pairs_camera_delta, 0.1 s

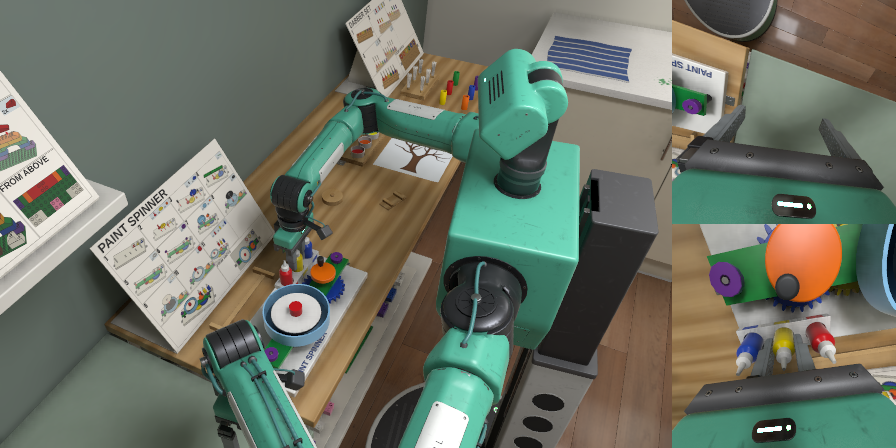R -96 87 1363, 0 73 68, -44 62 -66, 28. L -151 338 979, 1 73 68, -31 65 -70, 110. Base. Camera 1050, 0 -73 -68

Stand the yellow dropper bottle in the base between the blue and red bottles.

R: position x=+0 y=+2 z=+2 grip=-6 | L: position x=+0 y=+0 z=+0 rotation rx=-0.1 ry=+0.0 rz=+0.0 | base forward=+0 left=+0 turn_left=+0.0
